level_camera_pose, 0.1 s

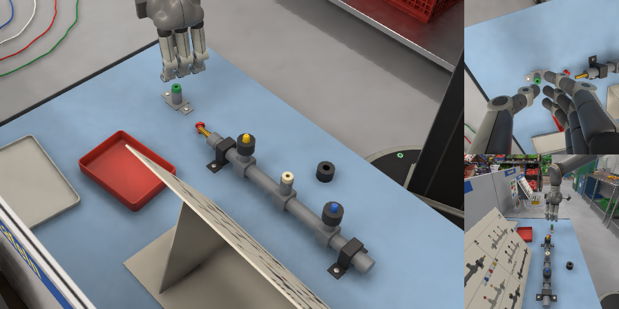R -85 757 882, 4 100 -8, 41 -9 -91, 4, tips 0 -15 176, 30 12 178, 0 12 178, -30 12 178. Camera 865, 2 76 65, 100 -3 0
R479689470504600492541491409004t500500500i500500500m500500500r500500500

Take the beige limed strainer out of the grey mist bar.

R479689470503600493542492409005
